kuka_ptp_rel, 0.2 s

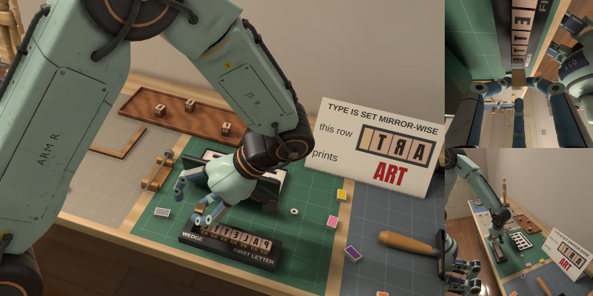R joints 32 18 115 29 67 146, 306 -95 79, -17 52 -84, -93 19 31, 34, tips 0 -20 147, 16 10 147, -31 18 147. Torso joints 146. Base. Camera -178 -365 694, 69 32 -64, 48 -88 7

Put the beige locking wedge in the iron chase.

PTP_REL {A1 0.31, A2 0.47, A3 0.88, A4 1.35, A5 -1.83, A6 -0.11}
GRIP(19.6)
